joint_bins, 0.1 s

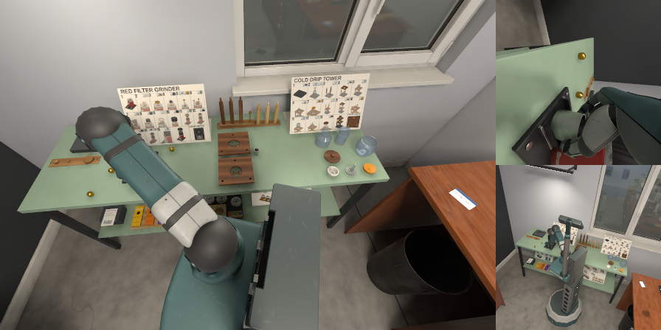R joints 28 60 104 -39 -60, 601 -313 54, 19 -69 -70, 96 27 0, 33, tips 15 14 124, 15 80 126, 7 44 74. Torso joints 719. Base. Head -77 54. Camera -44 102 861, 13 -57 -81, -98 -22 0

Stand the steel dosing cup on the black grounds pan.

128 128 128 128 128 47 128 131 128 129 125 127 128 128 128 128 128 128 128 128 128
